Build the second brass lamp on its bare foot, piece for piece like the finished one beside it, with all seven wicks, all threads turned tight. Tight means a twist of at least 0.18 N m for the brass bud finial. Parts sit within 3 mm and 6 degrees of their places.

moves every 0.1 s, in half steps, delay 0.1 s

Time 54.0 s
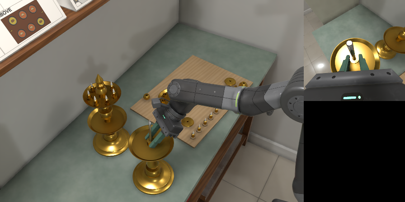C545 R488725421441577476462500593027e580628379

R504570499
R504546499
R504528499500500500512
R503510497
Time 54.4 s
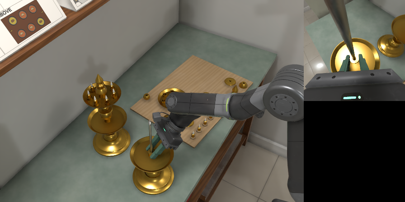C545 R488740421441577476462500593027e573632385

hold
hold
hold
hold
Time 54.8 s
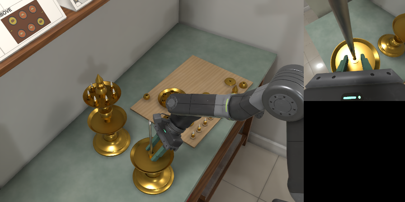C545 R488740421441577476462500593039e572632385

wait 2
R520488507
R541474516
R557466522
R560466532500500500503
